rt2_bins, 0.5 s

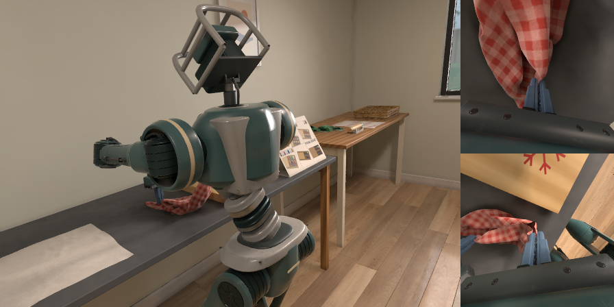R 331 -165 963, 0 0 -100, -81 -58 0, 2. L 507 -14 842, 0 0 -100, -20 98 0, 2. Base. Camera -569 630 1336, 68 -69 -25, -73 -68 -8

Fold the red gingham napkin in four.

0 128 128 128 128 128 128 243 132 142 167 127 127 140 255 128 128 128
